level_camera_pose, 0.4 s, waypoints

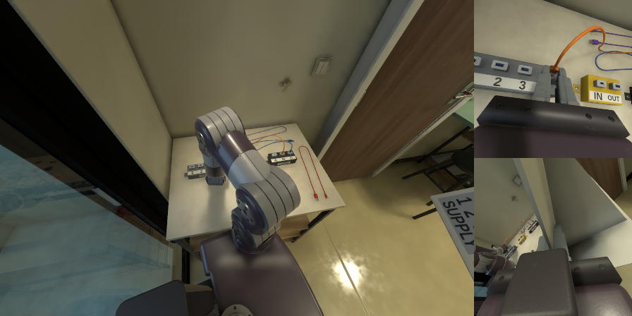R 585 400 -143, 10 22 97, 85 49 -20, 7. L -90 654 489, -6 63 77, 98 -10 16, 14. Base. Head 70 52. Camera 735, 0 79 62, 100 0 0
R646600214510522597585549480007 L478663372494563577598490516014 B500500500 E500500

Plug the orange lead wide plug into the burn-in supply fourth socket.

R646600214511521597585549480000 L476665373493562578598489517000
